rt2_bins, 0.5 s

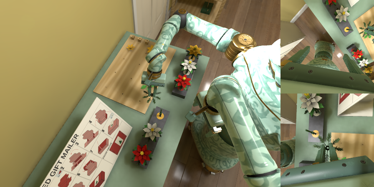R 533 -206 882, 16 34 -93, 92 -40 1, 14. L 411 28 1071, 0 0 -100, 0 -100 0, 110. Base. Camera 658 184 1696, -7 -45 -89, -97 24 -4

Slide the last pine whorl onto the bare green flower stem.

0 93 148 148 128 127 130 232 128 128 128 128 128 128 0 128 128 128
